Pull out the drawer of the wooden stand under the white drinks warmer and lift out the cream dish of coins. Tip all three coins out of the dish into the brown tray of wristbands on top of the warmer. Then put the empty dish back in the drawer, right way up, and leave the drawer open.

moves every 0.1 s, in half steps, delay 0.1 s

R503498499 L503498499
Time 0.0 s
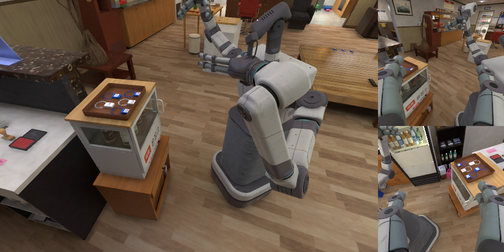C543 R504549500467556424411510545126t500425646i512574647m488574647e543594594 L527554385462512592593502538126t500575645i512426647m488426647e586634328

R503504495499498497500t500506500i500494500m500494500
R504512489498492492500t500512500i500489500m500489500
R505526480495488485500t500511500i500489500m500489500
R506538471492484479500t500509499i500490499m500490499
R506546462489480475500t500507500i500489500m500489500
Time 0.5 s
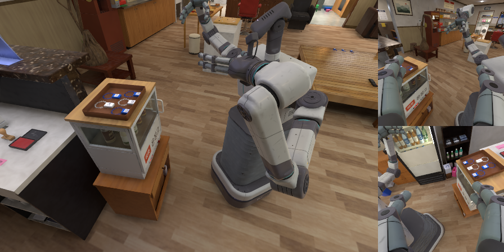C543 R505553497477556420410518539109t500437646i512562647m488562647e539597593 L527554385462512592593502538126t500575645i512426647m488426647e586634328

R510550455490478473500t500506500i500489500m500489500
R515552446492478470500t500506500i500488500m500488500
R523554437493480468500t500506500i500489500m500489500
R530556429493482468500t500507500i500489500m500489500
R535558421493484468500t500508500i500488500m500488500
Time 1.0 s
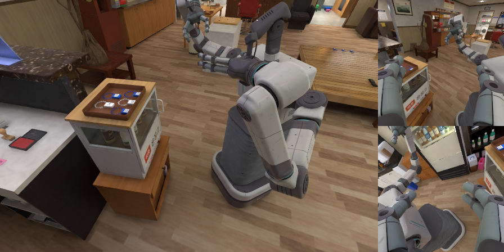C543 R509568483507551414413545519083t500446646i512546647m488546647e524612586 L527554385462512592593502538126t500575645i512426647m488426647e586634328

R537556417497490470500t500509500i500489500m500489500
R540552417499494474500t500509500i500495500m500495500
R544546417501498475500t500509500i500496500m500496500e466512471
R545542415504502477500t500509500
R546542413507504481500t500502499i500496499m500496499
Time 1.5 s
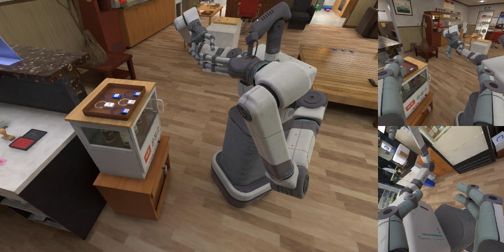C543 R519582460526545415427567513059t500459646i512535647m488535647e518618581 L527554385462512592593502538126t500575645i512426647m488426647e586634328

R547542412508508482500t500511498i500489498m500489498
R551540409512514484500t500504500i500499500m500499500
R553538410514516485500t500509499i500495500m500495500
R551540414517518487500t500499501i500505501m500505501
R548544414518522490500
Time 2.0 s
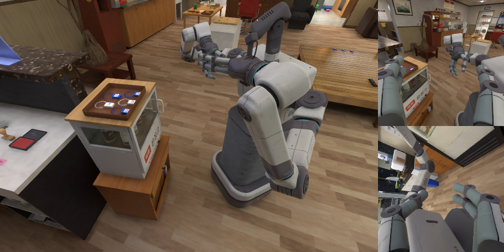C543 R532594436526550417441576527043t500469645i512529646m488529646e501619562 L527555385462512592593502538126t500575645i512426647m488426647e586634328

R546548413521526492500
R542552416525528494500
R535554425525528496500
R530558432525530496500
R524562440524530498500
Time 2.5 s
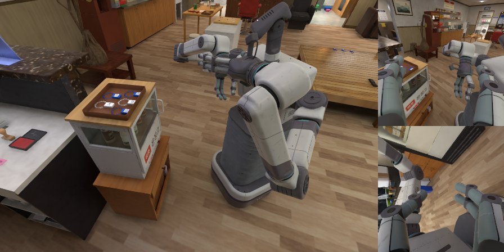C543 R543610414512566425456571555050t500466646i512533647m488533647e489608533 L527555385462512592593502538126t500575645i512426647m488426647e586634328

R518568446525530501500
R507576456526530503500e504466410
R501586463525530505500
R492592474524526507500
R485600482524524507500
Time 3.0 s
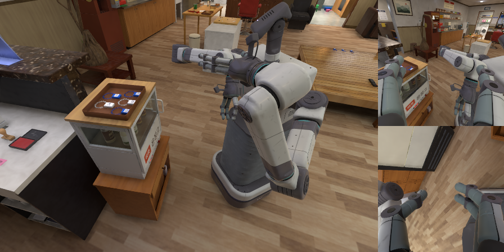C543 R545632401493581442474554580050t500466646i512533647m488533647e488598507 L527555385462512592593502538126t500575645i512426647m488426647e586634328

R477600491521524508500
R471600497520522509500
R467598504517518510500
R464600509517516510500e504524477
R463598511516516509500e504524481
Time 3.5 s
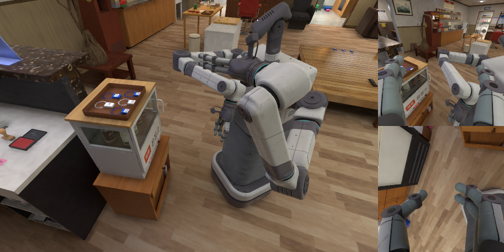C543 R537660400477589462487536592050t500466646i512533647m488533647e490602494 L527555385462512592593502538126t500575645i512426647m488426647e586634328

R461594514515514511500
R459596518515514511500
R457596519515512511500
R454596519512512512500
R455594522512510512500
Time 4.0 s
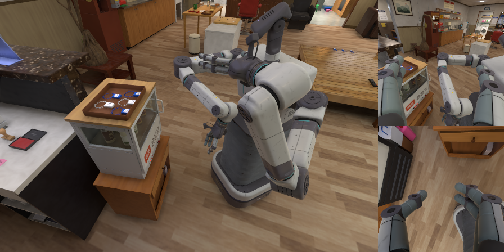C543 R526687404464591478496522597050t500466646i512533647m488533647e491610490 L527555385462512592593502538126t500575645i512426647m488426647e586634328

R455590522510510511500
R451590525510510511500
R453590526510508511500
R450592526510508511500
R450590526510508511500e509538489
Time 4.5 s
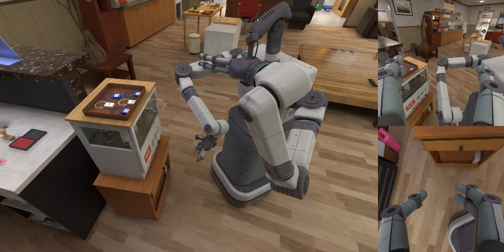C543 R512713410454588491503512599050t500466646i512533647m488533647e492621488 L527555385462512592593502538126t500575645i512426647m488426647e586633328

R447590527509508512500e512538488
R447586527509506512500e512542491
R446586529508506510500e513544494
R446584529508506510500
R443584529507506511500
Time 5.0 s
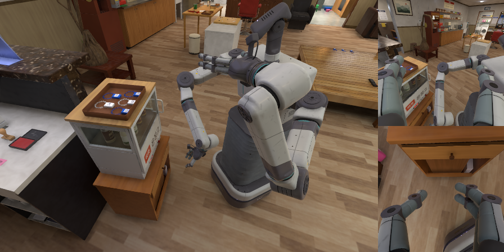C543 R497738418446584502510503599050t500466646i512533647m488533647e496632485 L527555385462512592593502538126t500575645i512426647m488426647e586634328

R442584531507504509500
R442582531507504509500
R439582529507504509500
R440578527505504507500
R441570526503502506500
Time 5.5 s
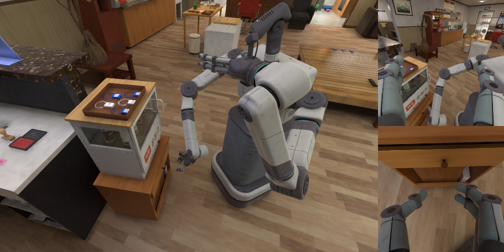C543 R481761425439578511514497599050t500466646i512533647m488533647e501645483 L527555385462512592593502538126t500575645i512426647m488426647e585634328

R445562523503502506500
R454548519
R461536514501500503500
R474518508
hold
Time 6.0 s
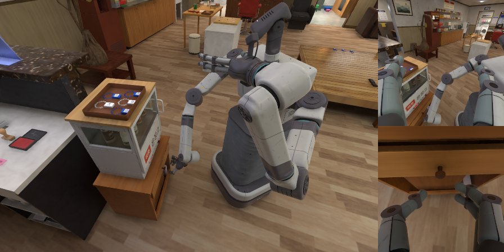C543 R468775430436575514516495599050t500466646i512533647m488533647e509656481 L527555385462512592593502538126t500575645i512426647m488426647e586634328

hold
R501496503
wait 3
R501494503
hold
hold
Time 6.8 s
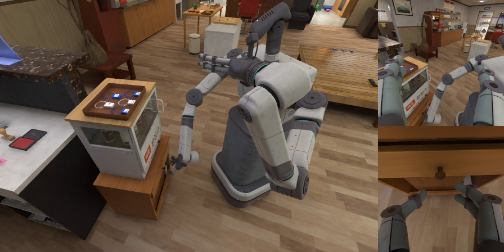C543 R467775430436576514515495599050t500466646i512533647m488533647e509657481 L527555385462512592593502538126t500575645i512426647m488426647e586634328

hold
R489502503t500504500i500497500m500497500
R476510505t500505500i500495500m500495500
R466514506t500505500i500495500m500495500
R465514508t500506500i500495500m500495500
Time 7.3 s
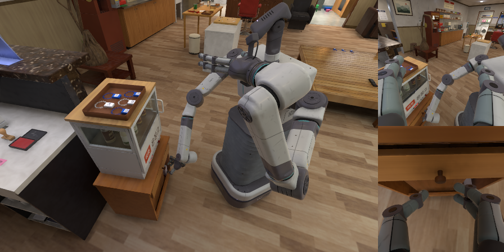C543 R464777431436576514515495599043t500470646i512530647m488530647e510658481 L527555385462512592593502538126t500575645i512426647m488426647e585634328

R468512507t500506500i500495500m500495500
R474510505t500506500i500495500m500495500
R488504505t500506500i500495500m500495500
Rt500506500i500495500m500495500
Rt500506500i500495500m500495500
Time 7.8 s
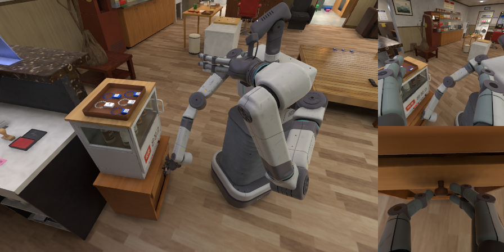C543 R457780432436576514516495599028t500478646i512523647m488523647e515661479 L527555385462512592593502538126t500575645i512426647m488426647e585634328

Rt500506500i500495500m500495500
Rt500506500i500495500m500495500
Rt500501500i500495500m500495500
Ri500499500m500495500
Rm500495500
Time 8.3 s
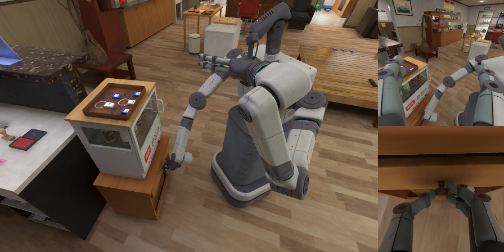C543 R457780432436576514515495599017t500483646i512517647m488516647e515661479 L527555385462511592593502538126t500575645i512426647m488426647e586634328

Rm500495500
Rm500495500
Rm500495500
Rm500495500
Rm500494500
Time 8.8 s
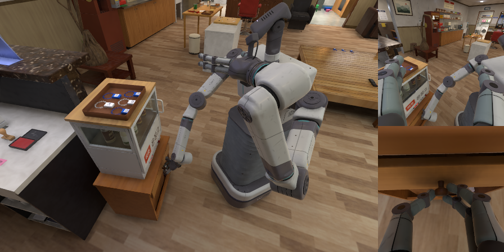C543 R457780432436576514515495599014t500482646i512518647m488509647e514661479 L527555385462512592593502538126t500575645i512426647m488426647e586634328

Rt500511496i500492497m500494497
R509496501t500520491i500485494m500488493
R526496499t500526486i500480491m500484490
R550496494t500526486i500479491
R569494494t500526485i500476489m500495498
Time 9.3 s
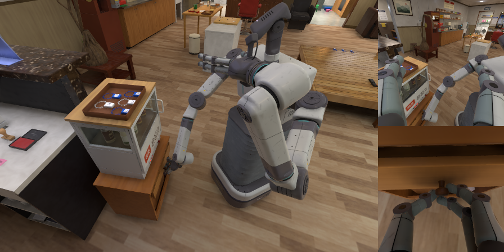C543 R460781431436576513515495599003t500487645i512516646m488496640e514661479 L527555385462512592593502538126t500575645i512426647m488426647e586634328

R580494494t500524487i500477490m500494497
R587494493
R587494493
R588494491
R590494493
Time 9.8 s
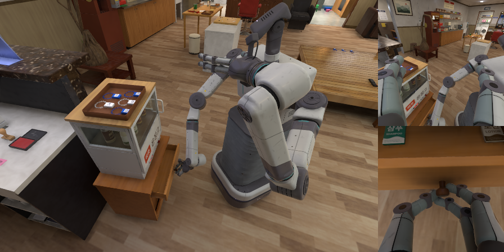C543 R481781428436576513515496599001t500487644i512516646m488494640e515661478 L527555385462511592593502538126t500575645i512426647m488426647e586634328

R590494493
R588494491
R590494493
R587494493
R586496492
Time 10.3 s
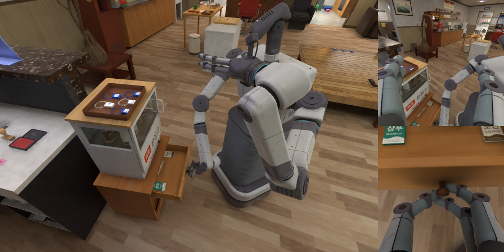C543 R504781424436576513515496599001t500487644i512516646m488494640e520663474 L527555385462511592593502538126t500575645i512426647m488426647e585634328

R575494495
R559494498
R537496501
R519494504
hold
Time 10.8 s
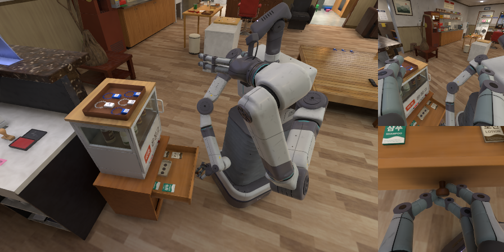C543 R518781422436576513515495599001t500487644i512516646m488494640e526666470 L527555385462511592593502538126t500575645i512426647m488426647e585634328

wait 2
Rt500513495i500488496m500497499
R503492506t500501500i500499500m500499500
Rt500499500i500501500m500501500
R502492504t500499499i500502500m500502500
R512480503t500500499m500503500
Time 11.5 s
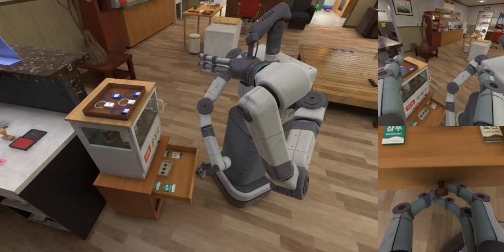C543 R519780422436576513515495599005t500483646i512517647m488494640e526666471 L527555385462512592593502538126t500575645i512426647m488426647e585634328

R523464500t500500499i500503500m500504501
R524442498t500493499i500508499m500518503e476470493
R514424499502498501500t500486500i500513500m500528505
R488414505504496500500t500484501i500514500m500525505
R462416510504496500500t500491500i500509500m500522503
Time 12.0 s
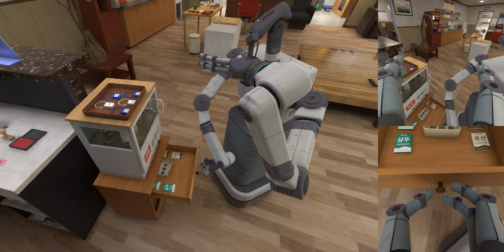C543 R523767422436575513514495599030t500474645i512527647m488514644e520659470 L527555385462511592593502538126t500575645i512426647m488426647e586633328

R433434516504496500500t500496500i500503500m500513502
R415462522504496500500m500508501
R401484526506496501500
R401502526506496501500m500502500
R398514524504496500500
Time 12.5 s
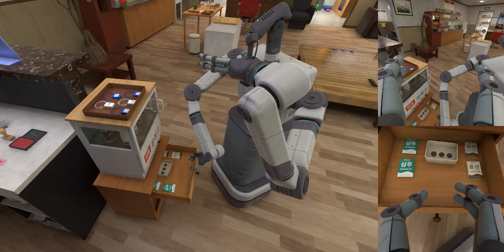C543 R502755427435575514510490599047t500467645i512532647m488531647e506647477 L527555385462511592593502538126t500575645i512426647m488426647e586634328

R404524522 L502496504
R404532522502498501500
R410538519
R416542516500498500500
R426544515
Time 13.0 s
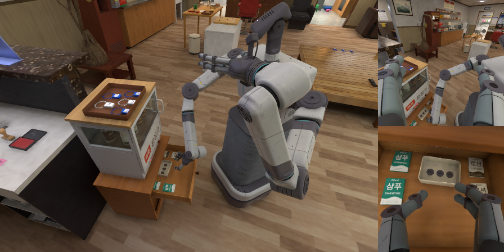C543 R476764432435574515508487599048t500467645i512532647m488532646e503647483 L527555385462512592593502538126t500575645i512426647m488426647e586634328

R447536511
R465522508
R482510503
R495500501
hold
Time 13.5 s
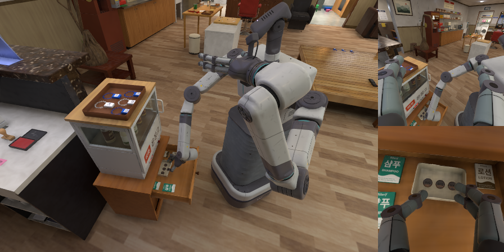C543 R465772434435574514508488599048t500467645i512532647m488532646e506653483 L527554385462512592593502538126t500575645i512426647m488426647e586634328

hold
R494510503
R484524504
R479532504499502497500
R474532505
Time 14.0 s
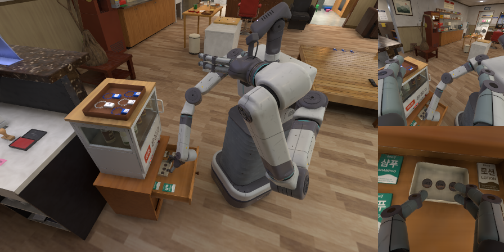C543 R462776434435574514508488599048t500467645i512532647m488532646e508655483 L527555385462512592593502538126t500575645i512426647m488426647e586634328

R478528506
R487522506498500499500
R504510500499500497500
R523500497499500495500
R542498495497500489500
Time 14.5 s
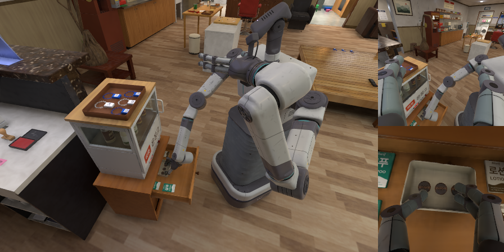C543 R459782434437576515508488599048t500467645i512532647m488532646e515661480 L527554385462512592593502538126t500575645i512426647m488426647e586633328

R556496496495500485500
R566496490495500481500
R571496490496500479500
R571496490496500479500
R567496493496500479500
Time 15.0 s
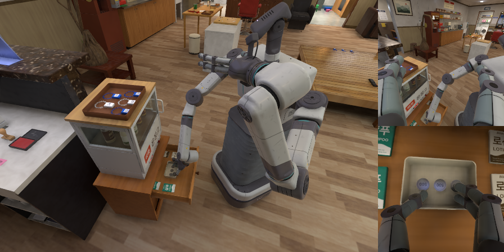C543 R476782432450586512507490599048t500467645i512532647m488532646e510659484 L527555385462511592593502538126t500575645i512426647m488426647e586634328

R553496492497500482500
R537496496496500486500
R522496499
hold
hold
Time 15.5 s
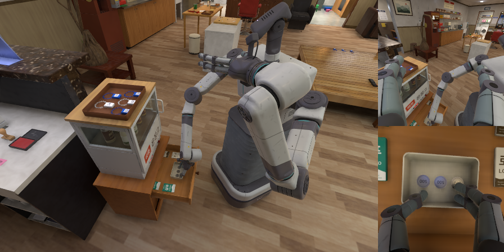C543 R487782430460591509506492600048t500467645i512532647m488532646e508658488 L527555385462512592593502538126t500575645i512426647m488426647e586634328

hold
R499474502501496498500t500494500i500505500m500506500
R496452502503492495500t500488500i500511500m500511500
R494446499508486486500t500484500i500516500m500516500
R497454498512480479500t500482500i500518500m500518500
R498466496508474479500t500482500i500519500m500519500
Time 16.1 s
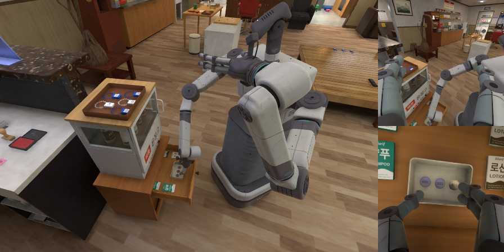C543 R486775430464593510499489599067t500457645i512541647m488541647e503653491 L527554385462511592593502538126t500575645i512426647m488426647e586634328

R498478499502470480500t500484501i500519500m500519500
R498486499492466486500t500488501i500514500m500514500e483486525
R499490502485466494500t500490500
R502492501480468498500
R501496503479468500500
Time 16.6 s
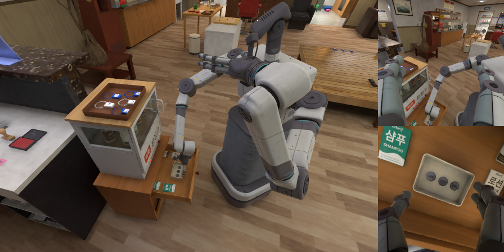C543 R486770429476597500470492595115t500434646i512566647m488566647e498647497 L527555385462511592593502538126t500575645i512426647m488426647e586634328

R498496503478466501500t500500499
R498496503479466504500
R498496503481466505500
R498498503480468507500
R496498502480468507500
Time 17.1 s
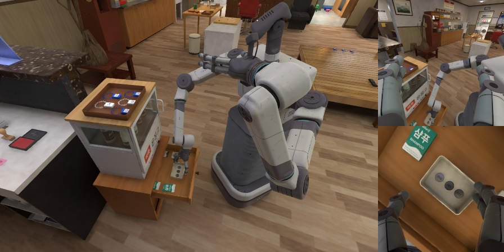C543 R485769429478594475442508581117t500432645i512567647m488567647e495645508 L527554385462512592593502538126t500575645i512426647m488426647e586634328

R498500503482466508500
R495498504484466511500
R495500504484466511500
R495500504486468513500
R494500503486468513500
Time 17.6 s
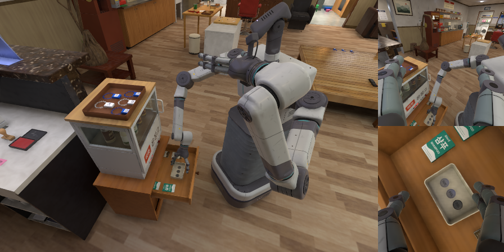C543 R484770429482587454419513557117t500432645i512567647m488567647e494645515 L527554385462512592593502538126t500575645i512426647m488426647e586634328

R496500502487466514500
R493498500488466516500
R494502503491468516500
R495502504492472514500
R496498502493478512500
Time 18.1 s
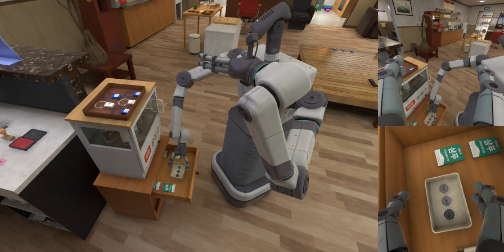C543 R482770429487579440404506528117t500432645i512567647m488567647e494644515 L527554385462512592593502538126t500575645i512426647m488426647e586634328

R499500502495484509500
R497498501497492505500
hold
hold
hold
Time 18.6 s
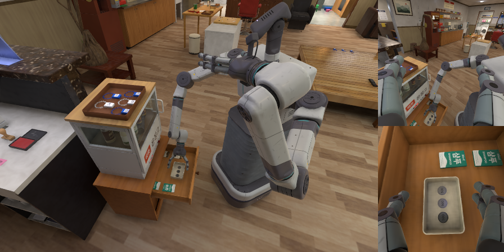C543 R481771429490575435401500516117t500432645i512567647m488567647e495645516 L527554385462512592593502538126t500575645i512426647m488426647e586634328

R502512504t500506501i500496500m500496500
R501528505
R504542505t500505500m500496499
R502546504i500497500m500496500
R503540502t500501500i500497500m500496500
R499528502t500502500i500497499m500495500
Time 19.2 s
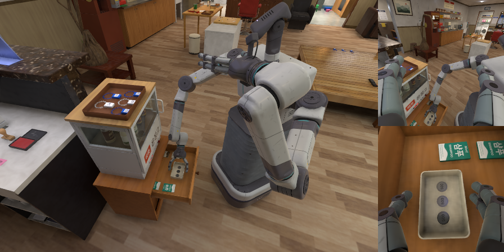C543 R481779429490575435401500516107t500438646i512562647m488561647e498652512 L527555385462512592593502538126t500575645i512426647m488426647e586634328

R500514500t500503500i500497500m500495500
Rt500503500i500496500m500495500
R503498502t500503500i500495500m500495500
Rt500503500m500495500
Rt500503500i500496500m500495500
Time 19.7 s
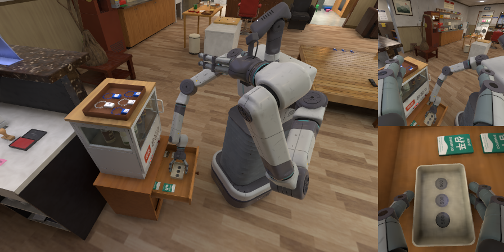C543 R481783429490575435401500516098t500441646i512557647m488556646e500655510 L527554385462512592593502538126t500575645i512426647m488426647e586634328

Rt500503500i500495500m500494500
Rt500503500m500494500
Rt500503500i500495500m500494501
Rt500504500i500495500m500494501
Rt500499500i500500499
Ri500501500
Rt500508500i500495500m500495500
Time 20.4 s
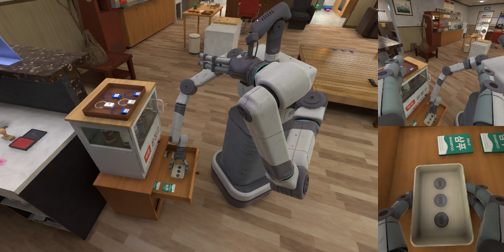C543 R481783430489576435401500516089t500445646i512550646m488550647e500655510 L527554385462512592593502538126t500575645i512426647m488426647e586634328

Rt500517500i500488500m500489500
Rt500523499i500483500m500483500
R502496501i500483499m500482499
R502482501t500522499i500481499m500480499
R502468501
R500454500
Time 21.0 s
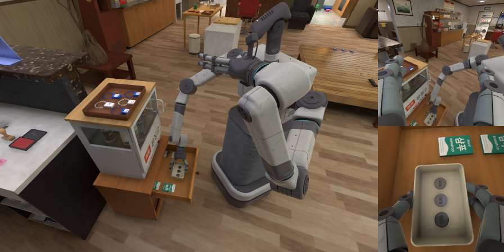C543 R481781429489576435401500516084t500448646i512549646m488549647e499654511 L527555385462512592593502538126t500575645i512426647m488426647e586634328

R502448501500502500500
R503442499500504500500
R504438498498504499500
R504438498500504500500
R506434497500506500500
